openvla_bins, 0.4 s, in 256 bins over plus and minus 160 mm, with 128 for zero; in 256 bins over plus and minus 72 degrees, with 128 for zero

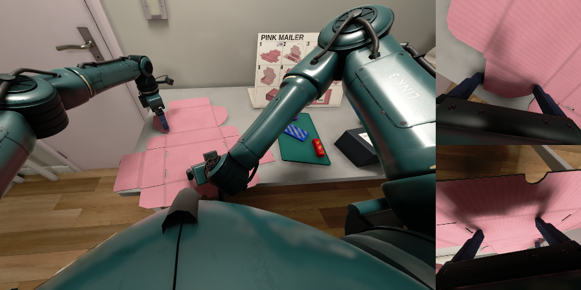R -32 67 470, -24 6 97, -92 29 -25, 110. L -240 -112 617, 4 66 75, 52 63 -58, 110. Base. Head -10 49. Camera 419, 0 -65 -76

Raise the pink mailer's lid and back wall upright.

128 128 128 128 128 128 255 134 135 126 127 127 129 255 128 128 128 128 128
